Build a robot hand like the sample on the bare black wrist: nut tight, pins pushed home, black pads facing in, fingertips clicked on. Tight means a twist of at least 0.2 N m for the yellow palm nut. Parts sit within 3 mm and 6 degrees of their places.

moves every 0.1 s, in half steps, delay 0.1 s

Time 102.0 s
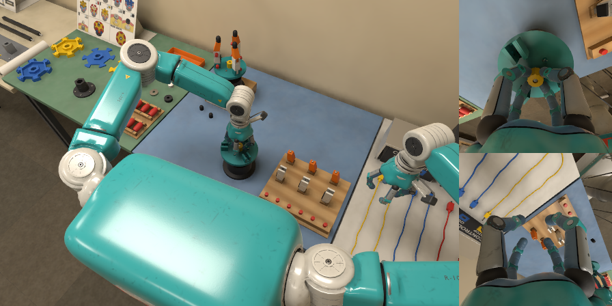C555 R600674343500600500410500543046t500470623i529500623m500529623r471500623e616620273 L503699402499600502596501471022t500518623i518500624m500482623r482500623e437621413

L498498498500574502500t500488493i480500489m500518489r519500489
L500496498500556502500t500486492i478500487m500520488r521500488
L500496498500522500500t500483490i474500484m500524485r525500485
Lt500481489i471500481m500527483r527500482
Lt500480488i470500479m500528481r528500480
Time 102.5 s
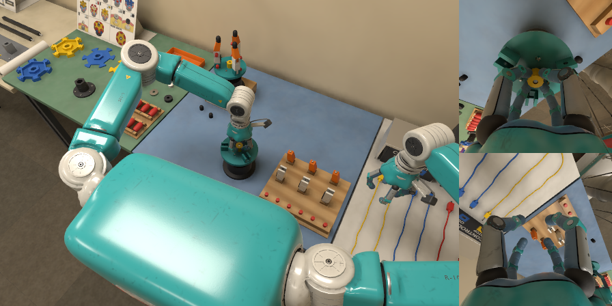C555 R600675343500600500410500543046t500470623i529500623m500529623r471500623e616620273 L503699402499600502578502437019t500516622i516500622m500484622r484500622e437622413

L500494498500506500500
L498494498500542500500i471500480
L498494498500574502500r528500481
L500494498500558502500
hold
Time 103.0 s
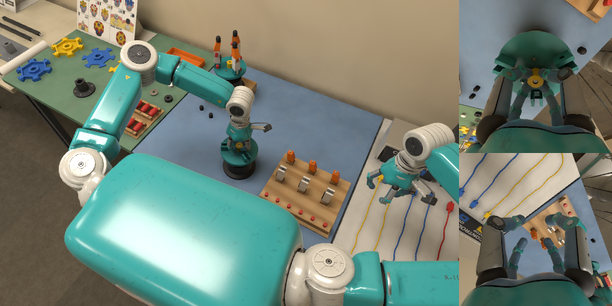C555 R600675343500600500410500543046t500470623i529500623m500529623r471500623e616620273 L503699402499600502563502422017t500515622i515500622m500485621r485500621e436623414

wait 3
L500494498500504500500
hold
hold
L500492498t500490495i484500492m500515492r515500492
Lt500501500i499500500m500501500r501500500
Lt500501500i501500500m500499500r499500500
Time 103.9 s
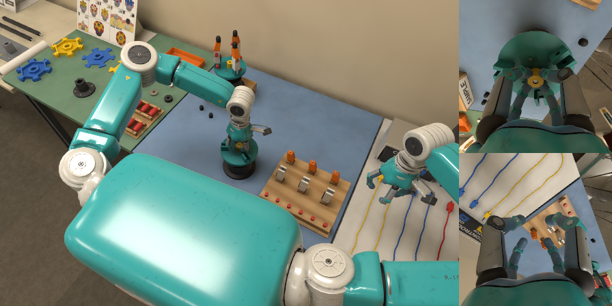C555 R600674343500600500410500543046t500470623i529500623m500529623r471500623e616620273 L503699402499600502549502413018t500516622i515500622m500484622r484500622e436623414

R498498500 L500490498t500503500i502500500m500498500r498500500
R489510507500502500500 L498476498i502500499m500498499r498500499
R476524516500504500500 L496460500t500499499i499500499m500502499r501500499
R459542528500506500500 L482440504t500502500i503500500m500499500r499500500
R446560539500508500500 L461430510t500504501i505500501m500496501r496500501
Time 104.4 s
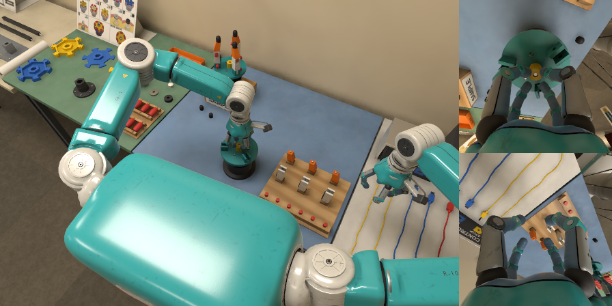C555 R596679346500600500410500544046t500470623i529500623m500529623r471500623e616621276 L503693402499600502548502412022t500518622i517500622m500482622r482500622e435621413

R435572546500510500500 L428440517t500505501i506500501m500495501r495500501
R431576550502510500500 L401460527498500500500t500505501i505500501m500494501r494500501e395474504
R435572548502510500500 L387474531e384478497
R446562541500508500500 L383480531t500503500i503500500m500496500r496500500
R466548523500506500500 L385480531t500502500i503500500m500497500r498500500
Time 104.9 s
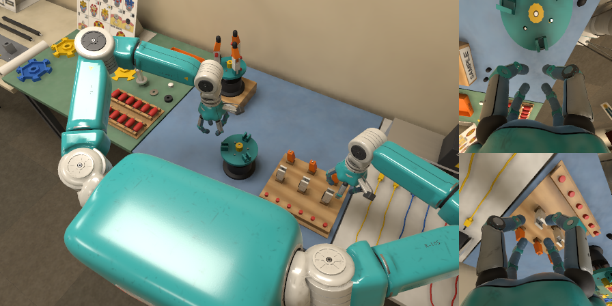C555 R580699359500600500415500552046t500470623i529500623m500529623r471500623e617632297 L479681409500600502548502412035t500524623i524500623m500476623r476500623e412612414

R485534509 L385480531t500503500i503500500m500497500r497500500
R496516502 L385480529498500500500
L385480531t500503500i503500500m500497500r497500500
L384482533i502500500
L387482531i502500500e411498439
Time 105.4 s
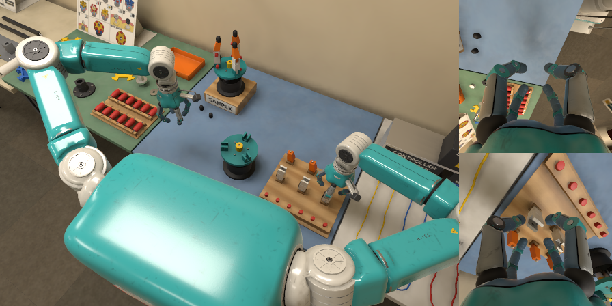C555 R576706362500600500416500554046t500470623i529500623m500529623r471500623e616638303 L451677417500600501548501412041t500528623i527500623m500473623r473500623e380612405

L397482528
L411484524i501500500
L436488518
L461492512
L482494504
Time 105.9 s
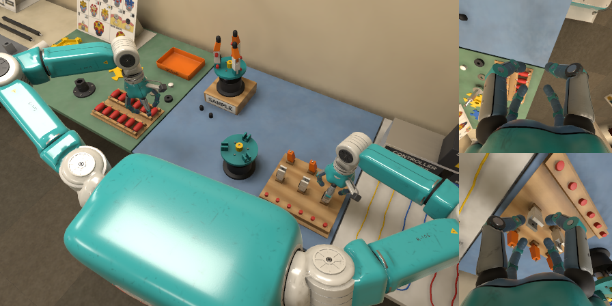C555 R576706362500600500416500554046t500470623i529500623m500529623r471500623e616638303 L424674425500600501548501412044t500529623i529500623m500471623r471500623e361613391

hold
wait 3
L500498500
R500496500
hold
L500498498
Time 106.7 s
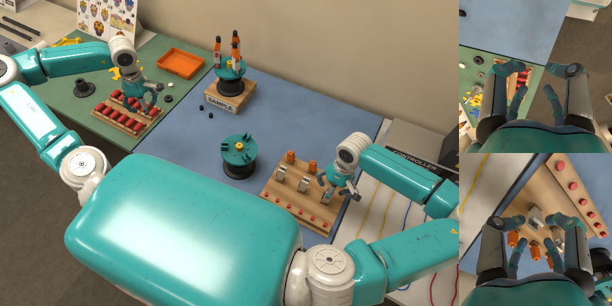C555 R577706362500600500416500554046t500470623i529500623m500529623r471500623e616638303 L423674425500600501548501412044t500529623i529500623m500471623r471500623e360613390

hold
hold
R498512498502500500500
R496526496
R498540496
R500548498t500503500i496500500m500496500r504500500
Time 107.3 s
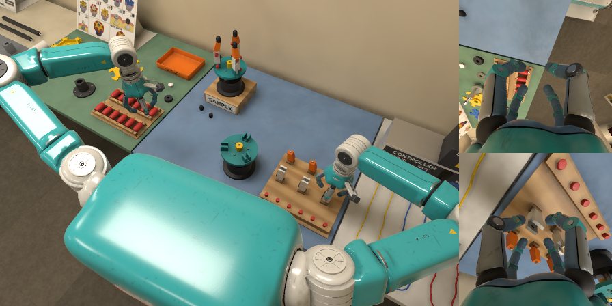C555 R576709362500600500416500554046t500470623i529500623m500529623r471500623e616640303 L423674425500600501548501412044t500529623i529500623m500471623r471500623e360613390

R498542498t500511500i488500500m500488500r512500500
R498526500t500511500i488500500m500488500r512500500
R500510500t500504500i498500499m500498499r502500499
R500502498t500506497i489500495m500489495r511500495
Rt500503500i497500500m500497500r503500500
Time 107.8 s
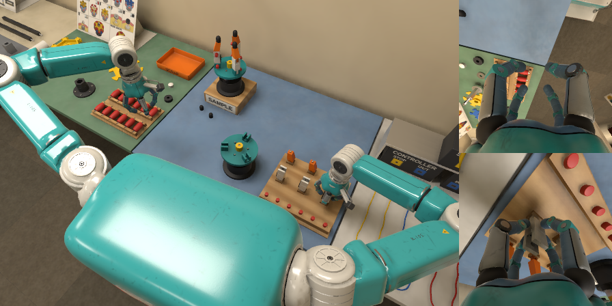C555 R576718362500600500416500554027t500480623i520500623m500520623r480500623e615645304 L423674425500600501548501412044t500529623i529500623m500471623r471500623e360613390

Rt500506498i490500497m500490497r510500497
Rt500514493i481500490m500480489r518500490
Rt500521487i471500480m500470479r528500480
Rt500519488i474500482m500473481r525500483
Rt500519489m500473483r524500484
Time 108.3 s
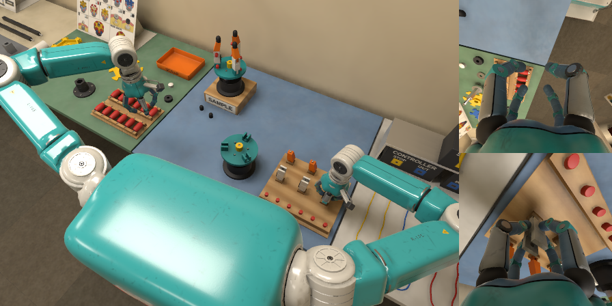C555 R576719361500600500416500554021t500482622i516500622m500517622r485500621e615645304 L423674425500600501548501412044t500529623i529500623m500471623r471500623e360613390

R500492500t500517490i477500485m500476485r522500486
R500476500t500513493i481500489m500480489r517500490
R500456498
R498432498
R498412500500502500500e503450494
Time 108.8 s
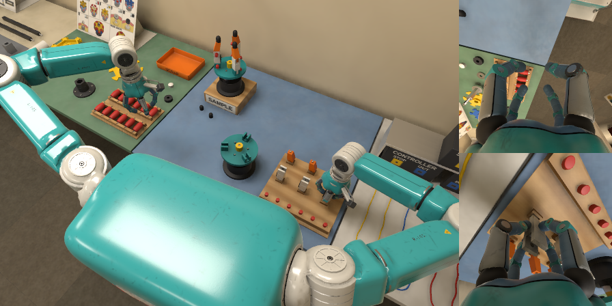C555 R576714361500600500416500554021t500482622i516500621m500517622r485500621e616643303 L423674425500600501548501412044t500529623i529500623m500471623r471500623e360613390

R490404503500510500500
R475408510500522500500
R448424521500544500500
R423442533498566500500
R410462540498580500500t500515492i480500488m500479487r519500489
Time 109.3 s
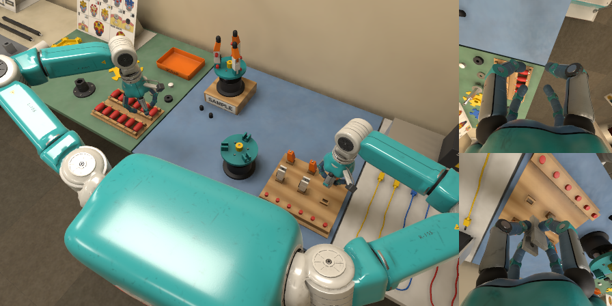C555 R570692364500600501427499568021t500482622i516500621m500517622r485500621e614632307 L423674425500600501548501412044t500529623i529500623m500471623r471500623e360613390

R405474543500586502500t500517491i477500486m500476485r522500487
R401482543500588502500t500519489i474500483m500473482r524500484e445490587
R401482543500588500500t500520489i473500482m500472481r526500483e436484586
R401482543500588500500e430484580
R403482543500588502500
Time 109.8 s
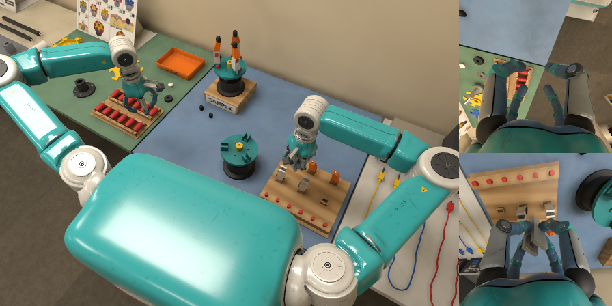C555 R545685376501600500497500600021t500482622i515500621m500516622r485500621e600629331 L423674425500600501548501412044t500529623i529500623m500471623r471500623e360613390

R403482543500588502500
R403482543500588500500
R401482543500588500500
R401482543500588502500
R403482543500588502500
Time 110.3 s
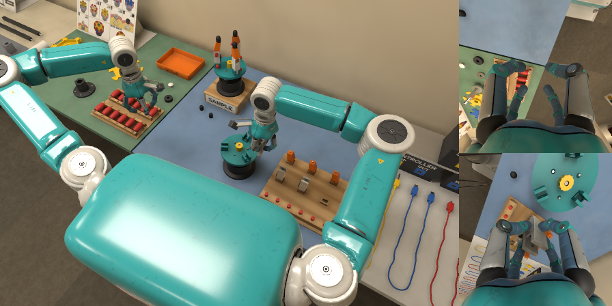C555 R521682388501600500566500575021t500482622i515500621m500517622r485500621e578625349 L423674425500600501548501412044t500529623i529500623m500471623r471500623e360613390

R406484541502586500500
R414492538502578500500
R427502531500564500500
R456516518500540500500e449502509
R483524506502516500500t500517490i476499485m500475484r522499486
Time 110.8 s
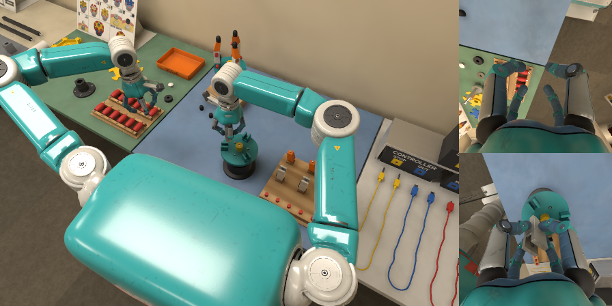C555 R494679401500600500600500503020t500482622i515500621m500517622r485500621e552624358 L423674425500600501548501412044t500529623i529500623m500471623r471500623e360613390

R498516500t500515492i479499488m500478487r519499489
Rt500513493i482499489m500480488r517499490
Ri481499489r517499490
Ri481499489r517499490
hold
hold
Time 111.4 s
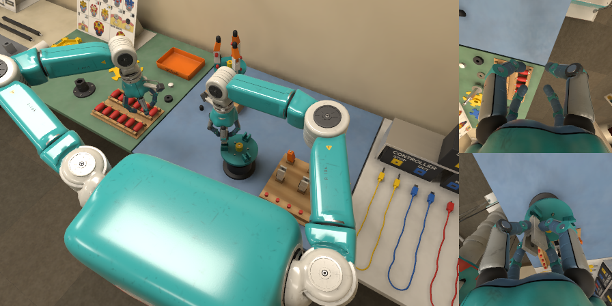C555 R492683402500600500600500496021t500482622i516500621m500517622r485500621e550625359 L423674425500600501548501412044t500529623i529500623m500471623r471500623e360613390

hold
R500498500500500498500
R500500500502502496500
R498508500
R498514498
R500514498
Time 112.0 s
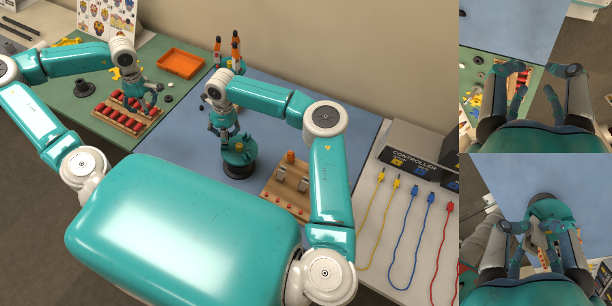C555 R492685402502600501600499495021t500482622i516500621m500517622r485500621e549625359 L423674425500600501548501412044t500529623i529500623m500471623r471500623e360613390

R500512498
R498520498
R498528498
R500522500
R500510500
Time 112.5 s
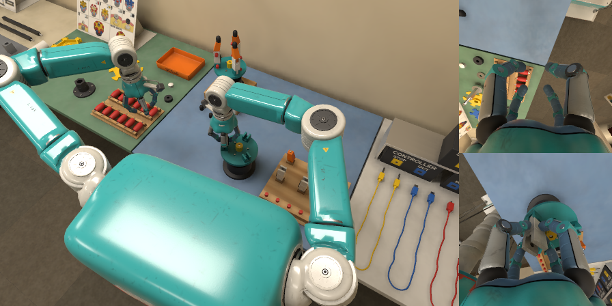C555 R492691402502600501600498495021t500482622i516500621m500517622r485500621e549629359 L423674425500600501548501412044t500529623i529500623m500471623r471500623e360613390

hold
R500498498
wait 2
Rt500507497i490499495m500489495r509499496
R500496498t500501500i499500500m500499500r501500500
Rt500499500i501500500m500501500r499500500
R500496500t500497500i502500500m500502500r498500500
R498488500t500496500i503500500m500503500r497500500
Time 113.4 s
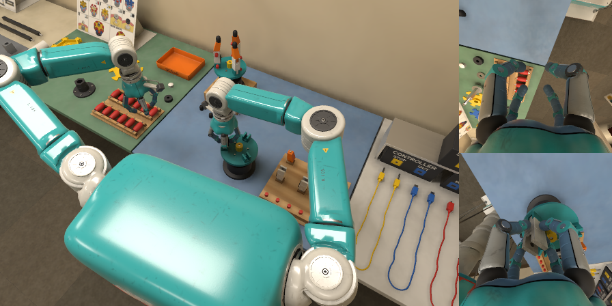C555 R492692402501600501600499495023t500481622i517500622m500518622r484500622e550630359 L423674425500600501548501412044t500529623i529500623m500471623r471500623e360613390

R498478498t500491500i510500500m500509500r490500500
R498464498i510500501m500509501r489500501
R500454498i509500501m500508501
R500452498t500498501r494500501
R500454498
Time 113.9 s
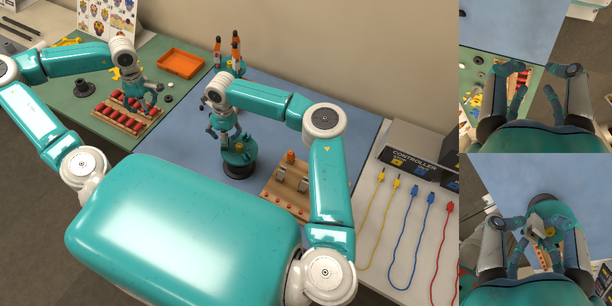C555 R492686402501600501600499495042t500471622i527500623m500527623r474500622e550627359 L423674425500600501548501412044t500529623i529500623m500471623r471500623e360613390

R509442495500494500500
R521432490500486500500m500501500
R550446481500468500500e552470485
R579474471498450500500e582486478
R596504465498440500500e597506473
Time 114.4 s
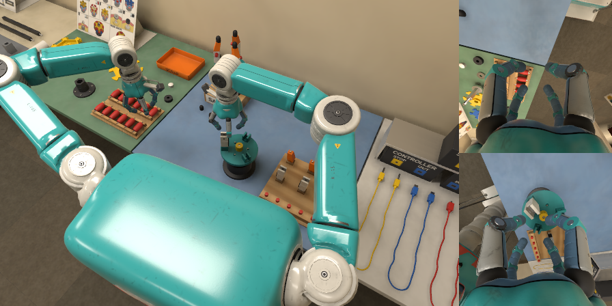C555 R496673401501600502600499503045t500471623i529500623m500529623r471500623e555619356 L423674425500600501548501412044t500529623i529500623m500471623r471500623e360613390

R600524463500438500500
R600532463500438500500
R600534463498438500500
R596542465498440500500
R585552468500444500500
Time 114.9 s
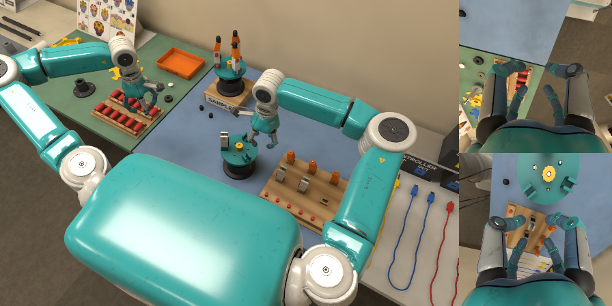C555 R522677391500600501583499556045t500471623i529500623m500530623r471500623e582625346 L423674425500600501548501412044t500529623i529500623m500471623r471500623e360613390

R565564476500458500500
R542572484498474500500e532534477
R519576492498486500500
R506572497500494500500
R502554498
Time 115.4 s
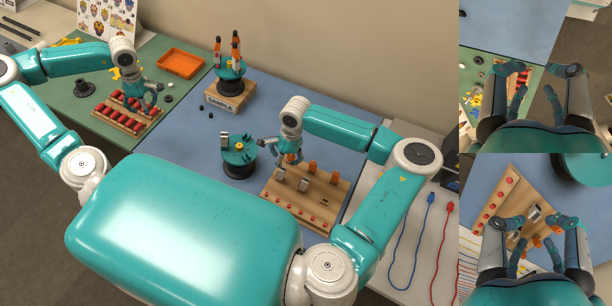C555 R540695384500600500555500584045t500471623i529500623m500530623r471500623e595635338 L423674425500600501548501412044t500529623i529500623m500471623r471500623e360613390

R500532498
R498514500
hold
hold
R500496498
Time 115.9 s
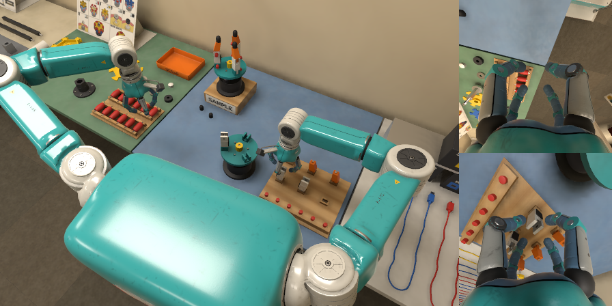C555 R540706384500600500554500584045t500471623i529500623m500530623r471500623e595640338 L423674425500600501548501412044t500529623i529500623m500471623r471500623e360613390

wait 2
R500510498
R502524498500500498500
R500538500
R500546500t500505500i496500500m500496500r503500500
R500540498t500512500i489500500m500488500r511500500
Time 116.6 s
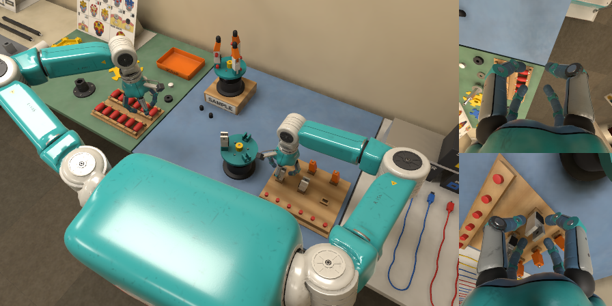C555 R541713384501600500554500584045t500471623i529500623m500529623r471500623e594643338 L423674425500600501548501412044t500529623i529500623m500471623r471500623e360613390

R500526498i488500500m500488500
R498510498t500506500i495500500m500495500r510500500
Rt500503500i495500500m500495500r505500500
Rt500504498i495500498m500495498r504500498
Rt500509496i487500494m500487494r510500495
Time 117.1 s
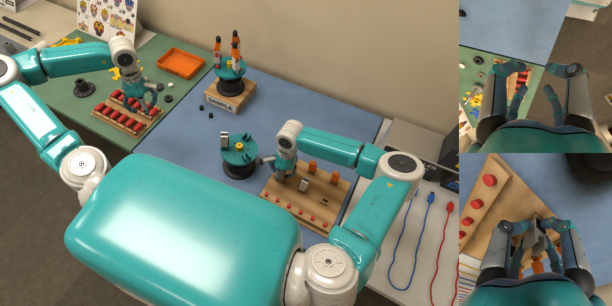C555 R541718384501600500554500584023t500482624i520500624m500519623r481500623e594647338 L423674425500600501548501412044t500529623i529500623m500471623r471500623e360613390

R500498500t500512494i482500491m500484491r515500492
Rt500510495i485500492m500487493r513500493
Ri486500494m500488495r513500494
Rt500509496m500489495
R500492498i485500493m500488494r513500494
R500476498
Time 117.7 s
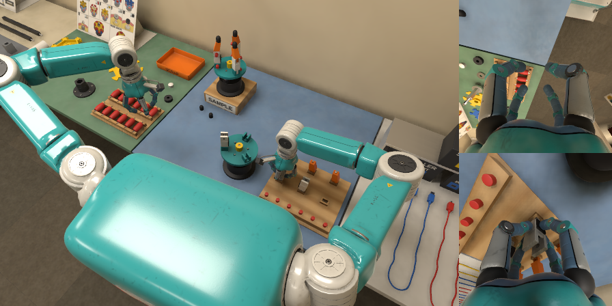C555 R541719384500600500554500584018t500484622i518500623m500516622r482500622e594648338 L423674425500600501548501412044t500529623i529500623m500471623r471500623e360613390

R498458500500498500500
R496434502500494500500t500508496i487500494m500489495r512500495
R491414507500486500500m500490495r511500495
R474412520500464500500i488500494e480448518
R459418534500442500500t500507496
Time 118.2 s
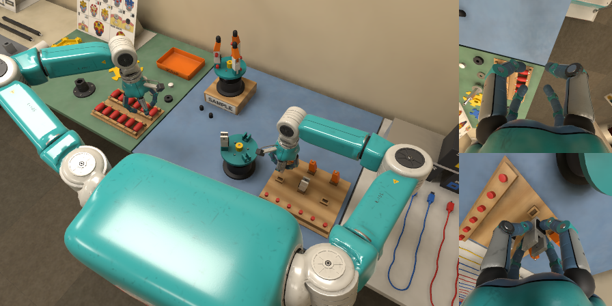C555 R539703386500600500546500589018t500484623i518500623m500516622r482500622e594641339 L423674425500600501548501412044t500529623i529500623m500471623r471500623e360613390

R448434543500426500500m500491496r510500495
R443450549500416500500
R443454551500414500500t500509496i486500494m500489495r512500494
R441456551502414500500t500510495i484500492m499487493r515500493
R441456549502412500500t500511495m499486493
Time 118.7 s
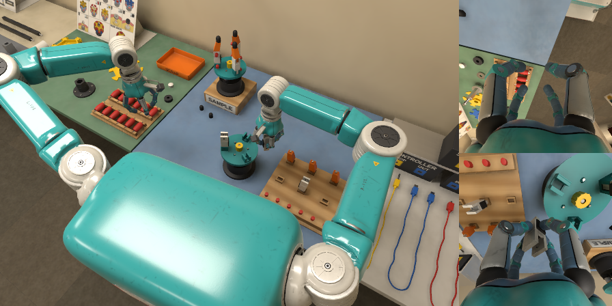C555 R527689397500600500483500598018t500484622i518500623m500516622r482500622e580633349 L423674425500600501548501412044t500529623i529500623m500471623r471500623e360612390

R443458549502414500500m499486493
R447468545502422498500t500510495m499486493
R454482538502434498500m499487493r514500493
R474504522500458500500i485500493m499488494
R489520507500482500500t500509496m499488494r513500494
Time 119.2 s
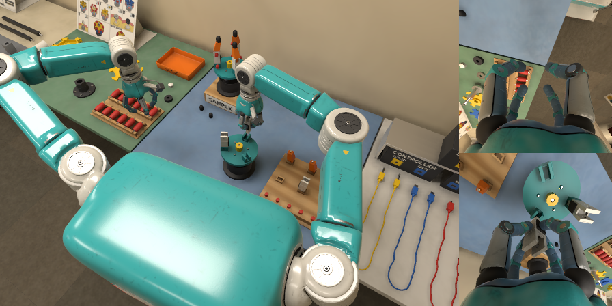C555 R512681410500600500421500561018t500485622i518500623m500516622r482500622e561630357 L423674425500600501548501412044t500529623i529500623m500471623r471500623e360612390

R498516500i486500493m499488494
Rm499489495r512500494
R500496498t500508496m499489495
Ri487500494m499490495r511500495
Rm499490495
Rm499490495
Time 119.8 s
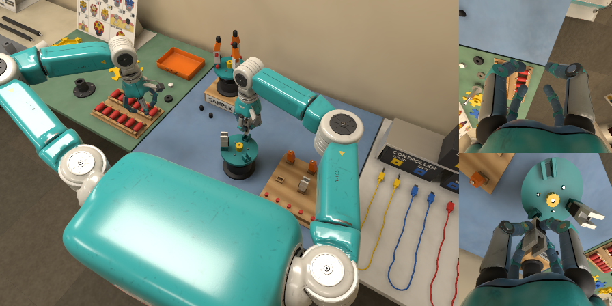C555 R511684411500600500416500554018t500484623i518500623m500516622r482500622e559632358 L423674425500600501548501412044t500529623i529500623m500471623r471500623e360612390

Ri488500494m499490495
Rt500507496m499490495
Rm499490495r510500495
Rm499490495
Rt500509496i485500493m499488494r513500494
R498498500t500511495i484500492m499486493r515500493
R498500500498502500500i483500491m499485492r516500492
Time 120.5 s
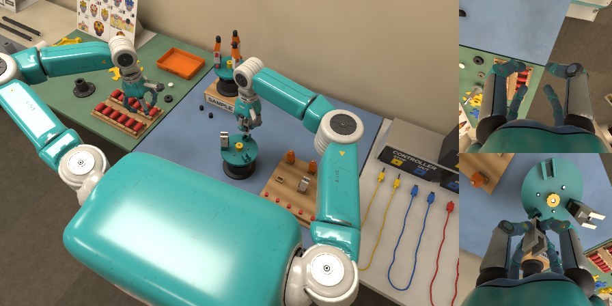C555 R511684412500600500416500554018t500484622i518500622m500516622r482500622e559632358 L423674425500600501548501412044t500529623i529500623m500471623r471500623e360612390

R498504498m499486492
R498508498t500510495i484500492m499486493r515500493
R498510498m499487494r514500493
R500512498t500509495i485500492m498488494
R500520498i485500493m498488494r513500494
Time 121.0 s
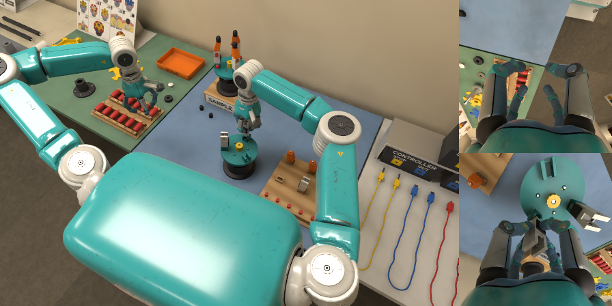C555 R511687412501600499417501555018t500485622i518500622m500516622r482500622e558633358 L423674425500600501548501412044t500529623i529500623m500471623r471500623e360612390

R500528498m498488494
R498522500m498488494
R498510498t500510495i484500492m498487493r514499493
Rm498486493
R500498498m498486493r515499493
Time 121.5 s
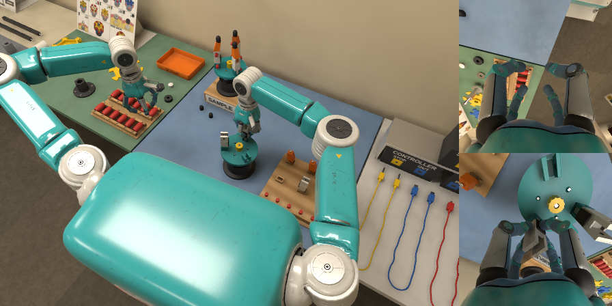C555 R511693412501600499416501555018t500485622i518500622m500516622r482500622e558637358 L423674425500600501548501412044t500529623i529500623m500471623r471500623e360612390

Rm498486493
Rm498486493
Rt500508496i487500494m499490495r511500495
R500496500t500503499i496500499m499496499r504500499
Rt500499500i501500500m500501500r499500500
Rt500498500i502500500m500502500r498500500
R500496498t500497500i503500500m500503500r497500500
R500488498t500496500i504500500m500504500r496500500
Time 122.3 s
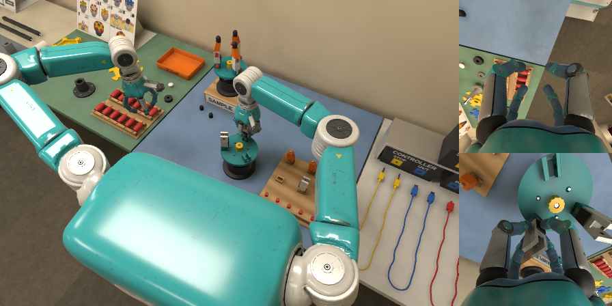C555 R511692412501600499417501555020t500483623i519500623m500517622r481500622e558637358 L423674425500600501548501412044t500529623i529500623m500471623r471500623e360612390

R500478498t500489500i510500500m500510500r490500500
R500462498i508500500m500510500r492500500
R500454498m500508501r494500501
R498452498i503500500r497500501
R502452496500500498500t500499501
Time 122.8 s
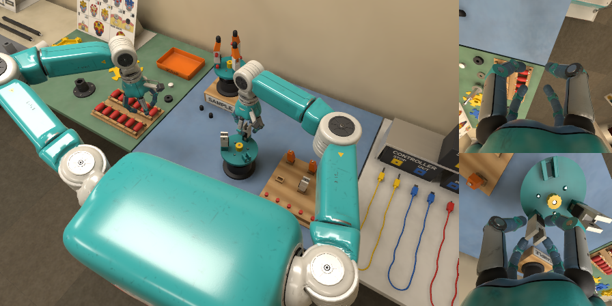C555 R511686412500600499417501555042t500472623i528500623m500527622r472500622e558634358 L423674425500600501548501412044t500529623i529500623m500471623r471500623e360612390

R515444487m500501500
R533440471m500501500e544466484
R559464451e579476469
R581494435
R591514428500498502500
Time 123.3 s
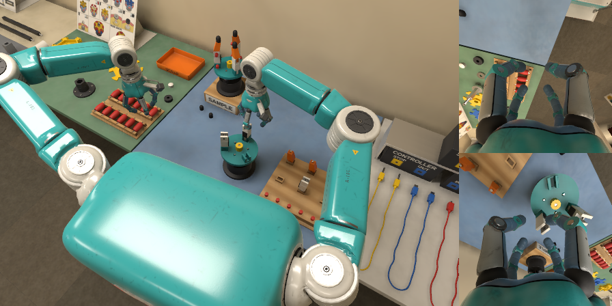C555 R518674406501600500417501555045t500471624i530500623m500529623r471500623e568626354 L423674425500600501548501412044t500529623i529500623m500471623r471500623e360612390

R591518426
R591520426
R589520428500500500500
R587526430500498500500
R583536434e570514420
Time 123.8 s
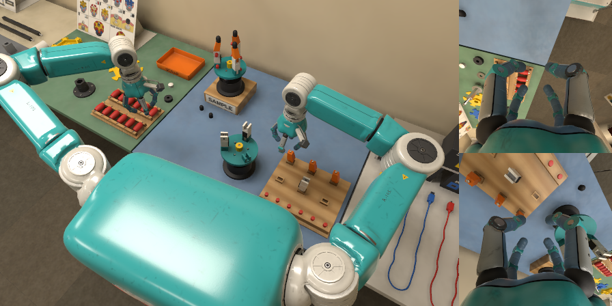C555 R543679386500600500416500554045t500471624i530500623m500529623r471500623e596631337 L423674425500600501548501412044t500529623i529500623m500471623r471500623e360613390

R565554446e553518431
R546568462500500500500
R524576480
R509574493
R502558496
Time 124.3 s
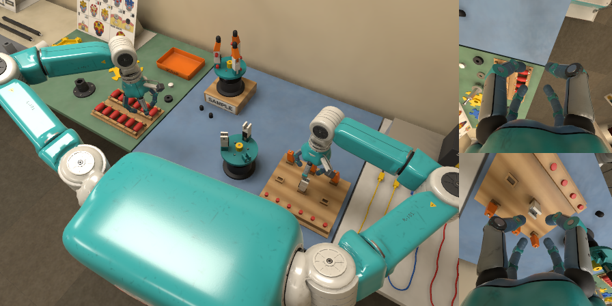C555 R558696373500600500416500554045t500471624i530500623m500529623r471500623e608638321 L423674425500600501548501412044t500529623i529500623m500471623r471500623e360612390

R500536498
R500516500
hold
hold
R498496498
